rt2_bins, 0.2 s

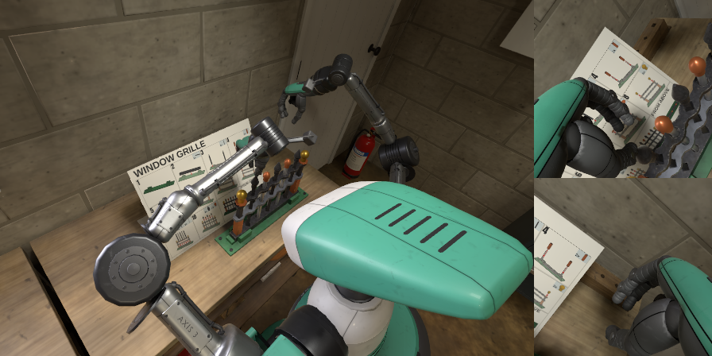R 521 -318 327, 0 2 -100, 100 1 0, 25, tips 15 27 125, 23 67 125, 6 67 125, -10 40 66, -22 39 60. L 451 -112 277, -1 -2 -100, -86 52 0, 20, tips 15 -32 123, 24 -67 125, 7 -67 126, -10 -40 66, -22 -39 59. Base. Camera 98 321 815, 41 -57 -71, -71 -69 15

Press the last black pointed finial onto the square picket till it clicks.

0 128 128 128 128 128 128 189 128 128 128 128 128 128 128 128 128 128 128 128 128 128 128 127 128 126 128 128 128 177 129 131 128 128 128 128 128 128 128 128 128 128 128 128 128 128 128 128
